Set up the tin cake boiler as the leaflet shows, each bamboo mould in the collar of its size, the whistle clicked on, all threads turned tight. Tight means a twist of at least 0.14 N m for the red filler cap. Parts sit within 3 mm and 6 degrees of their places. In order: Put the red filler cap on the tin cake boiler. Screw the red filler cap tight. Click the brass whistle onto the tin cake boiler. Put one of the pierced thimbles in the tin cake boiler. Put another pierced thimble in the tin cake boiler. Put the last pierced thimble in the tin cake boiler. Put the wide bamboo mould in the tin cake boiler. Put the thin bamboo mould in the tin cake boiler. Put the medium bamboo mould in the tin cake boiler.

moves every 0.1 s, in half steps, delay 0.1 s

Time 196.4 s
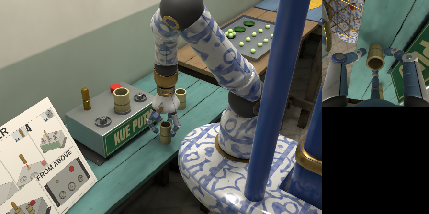C535 R503695494500600500435500576051t500467647i529517647m471517647e511570442

hold
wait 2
Rt500506500i495497500m505497500
Rt500512500i490494500m510494500
Rt500512500i490494500m510494500
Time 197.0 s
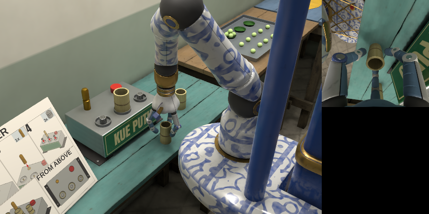C535 R503695494500600500435500576047t500469647i527516647m473516647e510570442

Rt500504498i495497498m505497498
Rt500508496i490494495m510494495
Rt500512494i484491492m516491492
Rt500513495
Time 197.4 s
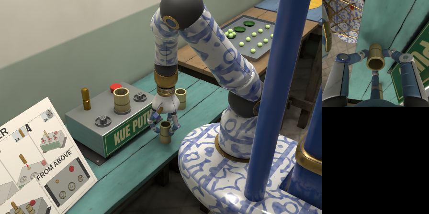C535 R503695494500600500435500576035t500475646i522513646m478513646e511570442

Ri484491493m516491493
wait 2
R500480500
R500456500500498500500
R497436501
R496424505500496500500e550482462
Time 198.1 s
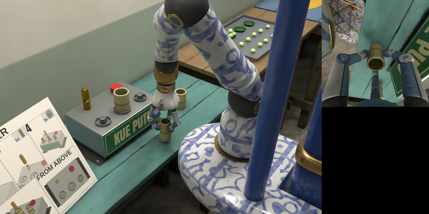C535 R503691494500600500434500575034t500476646i522513646m478513646e515568440

R491414508e546488456
R488408511501496498500e538492462
R481410521501494498500e523496476
R471416531
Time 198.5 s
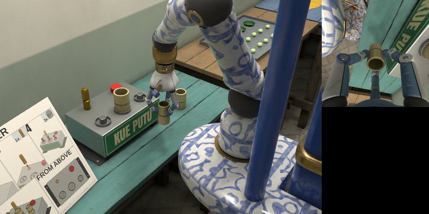C535 R502673495500600500432500574034t500476646i522513646m478513646e525564432

R461430542500496500500
R451444554500496500500
R444460564500494500500
R441476565
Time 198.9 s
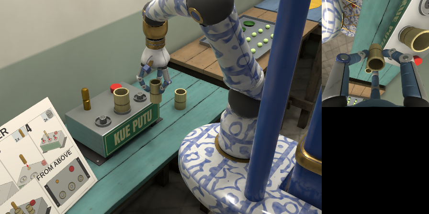C535 R494657504500600500430500571034t500476646i522513646m478513646e524564435

R447490559500496500500
R456500547e450524537
R472510529499498502500e464520522
R487516515
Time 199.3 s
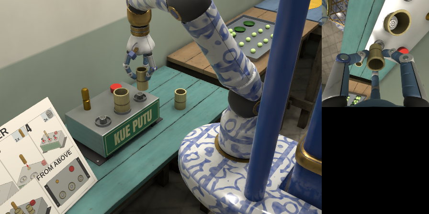C535 R483654517501600500428501569034t500476646i522513646m478513646e513568446

hold
R500504500
hold
R500500500
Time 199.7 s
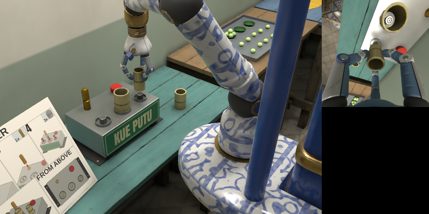C535 R481656519500600500428500569034t500476646i522513646m478513646e510569447

hold
hold
R500512500
R499524502
R499528502
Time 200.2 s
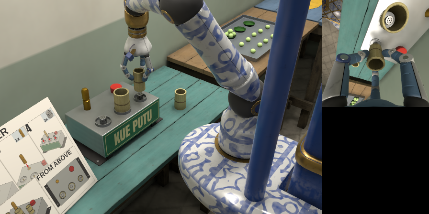C535 R481657519500600500428500569034t500476646i522513646m478513646e510570448

R502526501499500502500
R502524501
R500520500
R500516500
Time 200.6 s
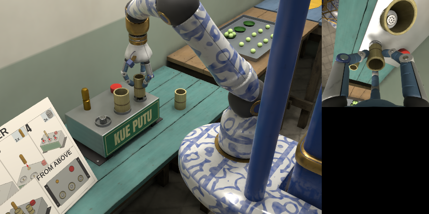C535 R481663519499600499428500569034t500476646i522513646m478513646e508571449

R501514498
R500510500
R500506500
hold
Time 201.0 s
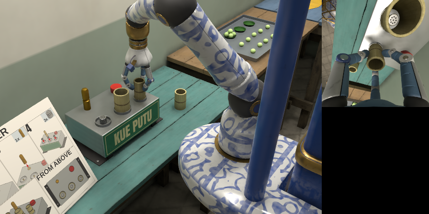C535 R481667519499600499428500569034t500476646i522513646m478513646e507572449

R500500500
hold
hold
Rt500509497i488492495m512494495
Rt500503499i496497499m504498499
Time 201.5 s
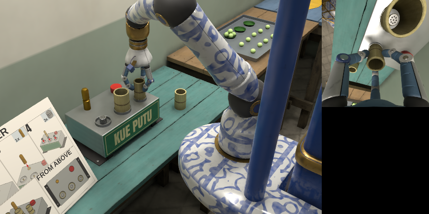C535 R481667519499600500428500569034t500476646i522513646m478513646e507572449

Rt500499500i500501500m499500500
Rt500499500i501501500m499501500
Rt500498500i501501500m498501500
Rt500498500i502501500m498501500
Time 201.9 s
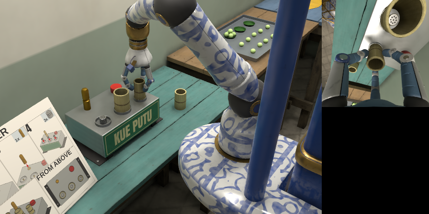C535 R481667519499600500428500569038t500474646i524514647m476513646e507572449

Rt500497500i502501500m498501500
hold
Rt500498500
Ri501501500m499501500
R502496501t500497500i502501500m498502500
R502478501t500495500i504503500m496503500
R500456500500498500500t500497500i502501500m498501500
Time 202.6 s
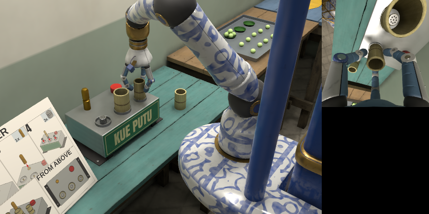C535 R481667519499600500428500569045t500470647i526515647m474515646e507572449

R503432503500492500500t500493500i506504500m494503500e523484493
R510420509500488500500t500494500i506503500m494503500
R534430526501482498500
R559448544501478498500
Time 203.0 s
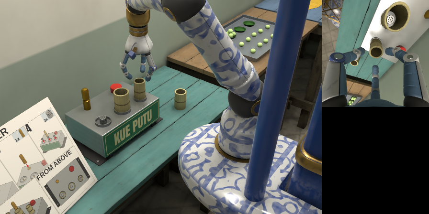C535 R482653520499600500424499565058t500463647i531518647m469518647e513568448

R574480558498476499500
R579508561499474497500e514492547
R578528563501474498500e504500545
R575540560503476499500e500504551
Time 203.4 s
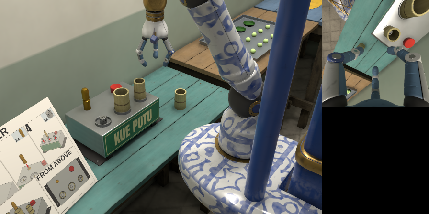C535 R497648531500600499414500550063t500460647i534520647m466520647e520563457

R571556554502476501500e494508553
R562568547502476501500
R551582537501476498500
R537588529501476498500
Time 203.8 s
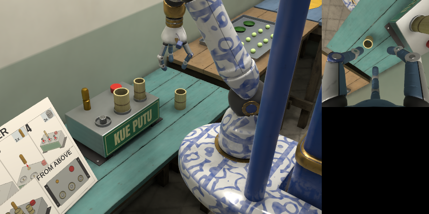C535 R512660543499600499406500533063t500460647i534520647m466520647e519565469

R522584518502478501500
R510570507502484501500
R504550501502490501500
R500532500e486512510
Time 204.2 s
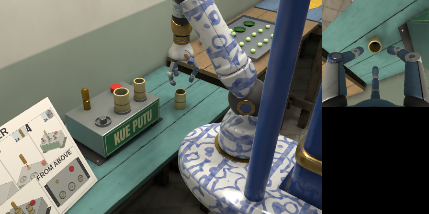C535 R518677547500600499402500518063t500460647i534520647m466520647e515570480

R500516500
hold
R500500500
hold
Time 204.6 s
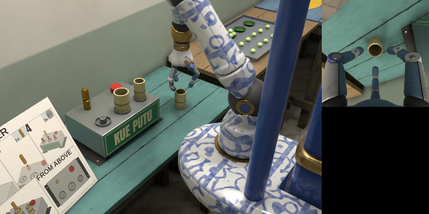C535 R518682547500600500401500516063t500460647i534520647m466520647e513572482

hold
R503514497t500501500i498499500m502499500
R504532493t500506499i492496498m507496498
R504546495t500502500i498499500m502499500
R501550496t500507499i492495498m508496498
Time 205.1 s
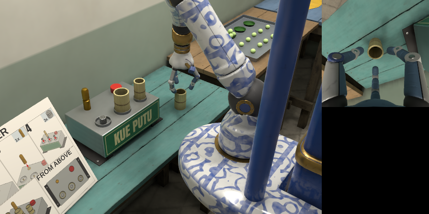C535 R518685546500600500401500516060t500462646i532519646m467519646e512573483

R501542498t500499501i502501501m498501501
R501528498
R502514501
hold
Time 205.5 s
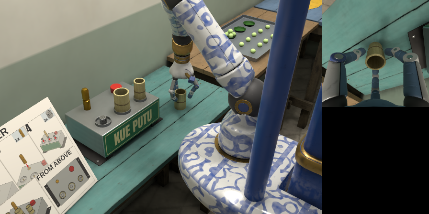C535 R518694546500600500401500516054t500464647i530517646m470518646e510577487

R500500500
R498500499
hold
R500500500
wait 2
Rt500504500i497499500m502499500
Rt500510500i493496500m507496500
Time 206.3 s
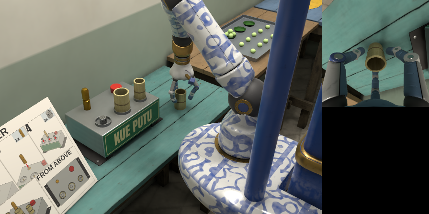C535 R518695546500600500401500516057t500463647i532518647m468518646e510577488

Rt500512500i489494500m510494500
Rt500506500i494496500m509495500
Ri498499500m501499500
Rt500506497i493496497m506497497
Rt500512495i487493494m512493494
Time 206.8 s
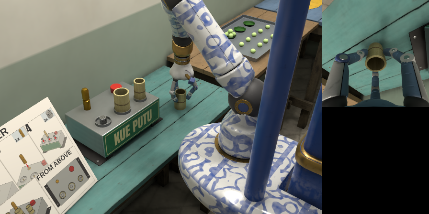C535 R518695546500600500401500516043t500472648i526515647m474515647e510577488

Rt500515494i482490492m517490492
hold
hold
R500476500i484490493
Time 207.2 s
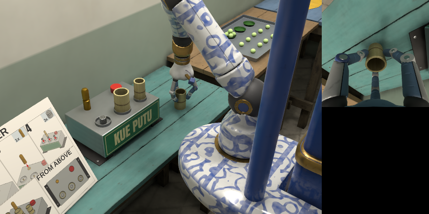C535 R518695546500600500401500516040t500474646i524514646m474515646e510577488

R500450500500498500500e507480471
R499426497501496498500
R494410498501494498500
R493398496500492500500
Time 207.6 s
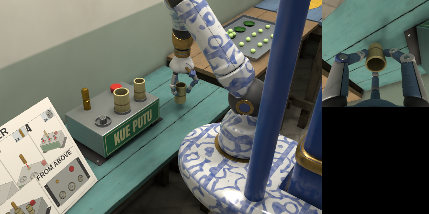C535 R518686546500600501401500514040t500474646i524514646m475515646e512573482

R492392491498490499500
R485390487498490499500e541466450
R479392481500492500500e541470452
R471396474500492500500
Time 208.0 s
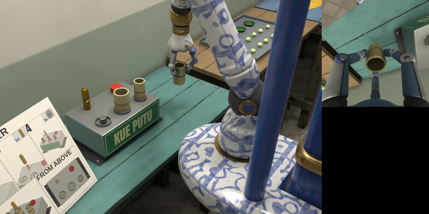C535 R516663544500600500400500508040t500474646i524514646m475515646e522564471

R463402465498490499500
R450414454499490497500
R439430442501492498500
R427454432500492500500e530490472
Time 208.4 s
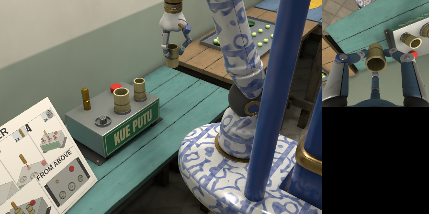C535 R508642537500600501400500501040t500474646i524514646m475515646e533558462

R423476427497492501500e512496475
R418490423497490501500
R420494422498490499500
R420496422498492499500
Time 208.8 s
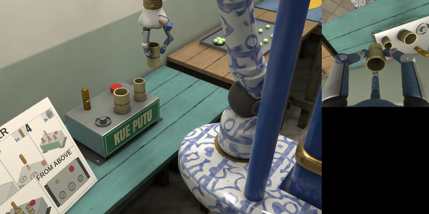C535 R491635521500600501400500495040t500474646i524514646m475515646e538556456

R420496424499492502500e473508472
R422496424499490502500
R420500424497490501500
R421512426497492501500
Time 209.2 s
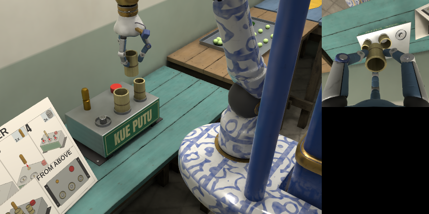C535 R474634505501600501401501488040t500474646i524514646m475515646e533558450

R424526429498492499500
R432548436498490499500e450528467
R443568448499490502500e453530470
R464574467499492502500e464524480
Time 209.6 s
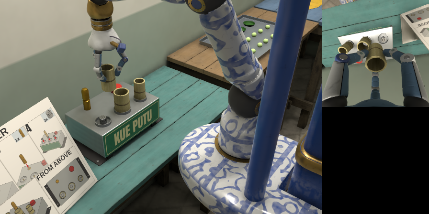C535 R457640489502600500402502481040t500474646i524514646m475515646e522563444

R484570484499494502500e474516489
R495552496e483510494
R500532500499498502500
R500516500
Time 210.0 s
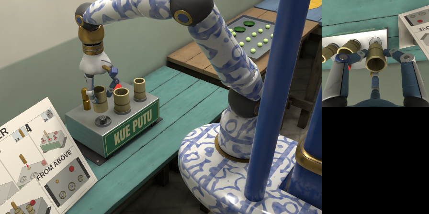C535 R452654484501600500403501477040t500474646i524514646m475515646e515568441

R500506500
hold
hold
hold
R504512501
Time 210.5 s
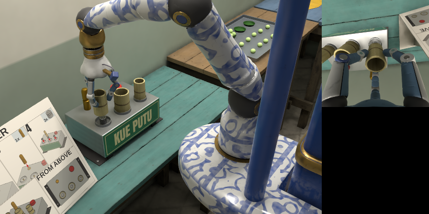C535 R452657484500600500403500476040t500474646i524514646m475515646e515568441

R506524502498500499500
R504528501
R502526501497500501500
R500522500t500513495i483491492m517491493
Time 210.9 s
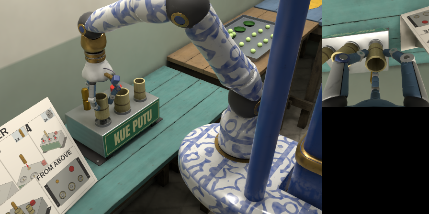C535 R453661485501600499403501476040t500474646i524514646m475515646e513569441

R500520500
R500516500
R502512501t500512496i485492494m515492494
R502510501t500510497i487493495m513493496
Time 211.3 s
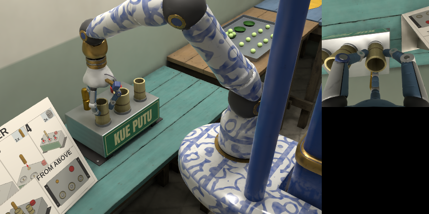C535 R452665484500600499403500476040t500474646i524514646m474515646e512570441

R500508500t500509497i489494496m512494496
Rt500508497i490494496m510495496
Rt500507498i491495497m509496497
Rt500506498i492495497m508496498
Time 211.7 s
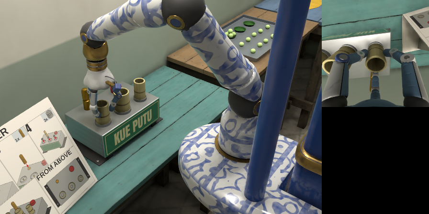C535 R453667484500600499403500476041t500473647i525515646m474515646e511570441

hold
R500500500i491495497
Rm509495497
hold
hold
R500500500
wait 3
Rm508496497
Rt500503499i496498499m504498499
Rt500499500i500500501m500500501
Ri501500500m499500500
Rt500498500i501501500m499501500
Rt500498500i502501499m498501499
Rt500497500i503502500m497502500
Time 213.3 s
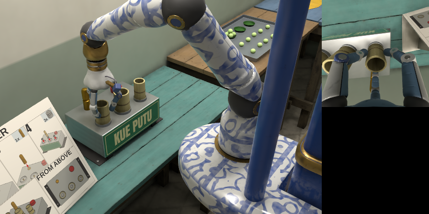C535 R453667484500600499403500476045t500471647i526516647m473516647e511570441

Rt500497500i503502500
Rt500496500i502501500
Rm500499500
Rt500499500m501499500
R500486500t500494500i505502500m496502500
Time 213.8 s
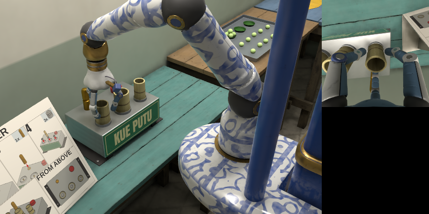C535 R453667484500600499403500476052t500466647i529517647m470517646e511570441

R500468500
R500446500i504502500
R503426499
R518418495
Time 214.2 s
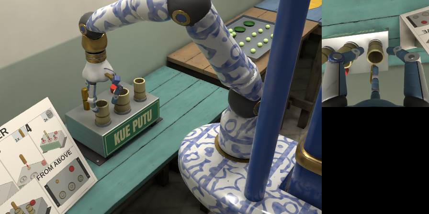C535 R453658484500600499403499476062t500461647i533519647m467519647e514568442

R543422491e564466504
R566440484
R585466477501500498500
R585486479
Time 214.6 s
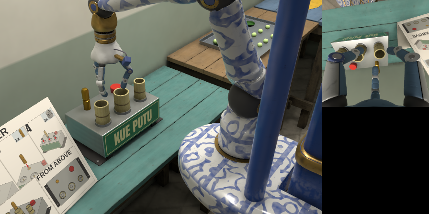C535 R463644481499600498403499476062t500461647i534519647m466519647e529560444

R573496482
R553500486
R537500491
R521500494
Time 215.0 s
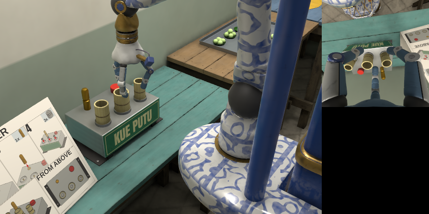C535 R477643478500600498403499476062t500461647i534519647m466519647e550554458

hold
hold
hold
hold
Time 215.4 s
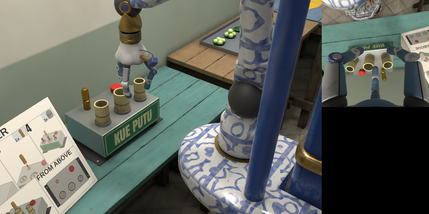C535 R479643477500600498403500476062t500461647i534519647m466519647e554554463

hold
hold
hold
hold
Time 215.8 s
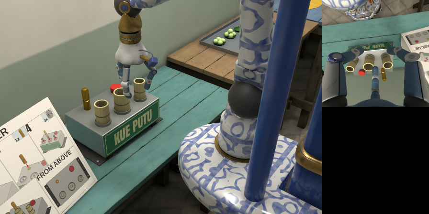C535 R479643477500600498403500476062t500461647i534519647m466519647e554554462

hold
hold
hold
hold
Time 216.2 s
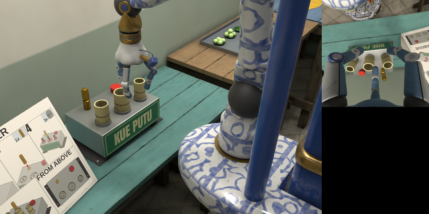C535 R479643477500600498403500476062t500461647i534519647m466519647e554554462

done
